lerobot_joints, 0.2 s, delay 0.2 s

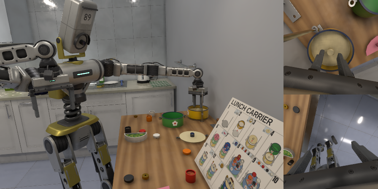R joints 145 71 -123 128 -65 96 -110, 310 -280 277, 0 0 -100, -29 -96 0, 110. L joints 75 56 -75 39 83 -85 -112, 495 567 85, 0 0 -100, -100 7 0, 36. Torso joints 455. Base. Camera 976 -631 481, -60 77 -24, 80 60 -6
{"right_j1.pos": 145.3, "right_j2.pos": 70.6, "right_j3.pos": -122.8, "right_j4.pos": 127.5, "right_j5.pos": -64.7, "right_j6.pos": 96.2, "right_j7.pos": -109.7, "right_grip.pos": 100, "left_j1.pos": 75.5, "left_j2.pos": 56.3, "left_j3.pos": -74.9, "left_j4.pos": 39.2, "left_j5.pos": 82.6, "left_j6.pos": -85.4, "left_j7.pos": -112.1, "left_grip.pos": 32, "t1.pos": 454.7, "forward.pos": 0.0, "left.pos": 0.0, "turn_left.pos": 0.0}

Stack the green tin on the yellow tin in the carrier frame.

{"right_j1.pos": 145.2, "right_j2.pos": 70.7, "right_j3.pos": -122.8, "right_j4.pos": 127.6, "right_j5.pos": -64.8, "right_j6.pos": 96.1, "right_j7.pos": -109.7, "right_grip.pos": 100, "left_j1.pos": 79.9, "left_j2.pos": 62.5, "left_j3.pos": -73.3, "left_j4.pos": 57.3, "left_j5.pos": 82.0, "left_j6.pos": -93.7, "left_j7.pos": -77.1, "left_grip.pos": 30, "t1.pos": 455.2, "forward.pos": 0.0, "left.pos": 0.0, "turn_left.pos": 0.0}
